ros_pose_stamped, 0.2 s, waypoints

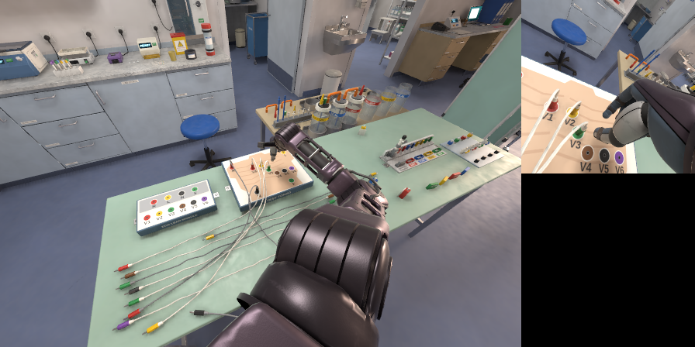R 366 -563 967, 9 4 -99, 60 -80 2, 9, tips 13 24 105, 13 54 105, 6 37 62, -8 34 55, -18 33 50. Base. Head -56 48. Camera 94 -70 1481, 37 -56 -74, -83 -55 0
pose: {position: {x: 0.3663, y: -0.5634, z: 0.9668}, orientation: {x: -0.947, y: -0.318, z: -0.050, w: 0.004}}
gripper: {position: 0.0085}
thumb: {thumb_x: 0.0126, thumb_y: 0.0244, thumb_z: 0.1048}
index: {index_x: 0.0129, index_y: 0.0541, index_z: 0.1053}
middle: {middle_x: 0.0056, middle_y: 0.0370, middle_z: 0.0624}
ring: {ring_x: -0.0082, ring_y: 0.0339, ring_z: 0.0551}
little: {little_x: -0.0179, little_y: 0.0328, little_z: 0.0500}
base: {forward: 0.0000, left: 0.0000, turn_left: 0.000}
head: {pan: -0.986, tilt: 0.830}

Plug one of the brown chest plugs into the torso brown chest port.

pose: {position: {x: 0.3330, y: -0.5854, z: 0.9868}, orientation: {x: -0.939, y: -0.341, z: -0.005, w: -0.042}}
gripper: {position: 0.0077}
thumb: {thumb_x: 0.0128, thumb_y: 0.0243, thumb_z: 0.1047}
index: {index_x: 0.0130, index_y: 0.0538, index_z: 0.1050}
ring: {ring_x: -0.0082, ring_y: 0.0340, ring_z: 0.0551}
little: {little_x: -0.0177, little_y: 0.0329, little_z: 0.0500}
base: {forward: 0.0003, left: 0.0005, turn_left: 0.001}
head: {pan: -0.975, tilt: 0.832}
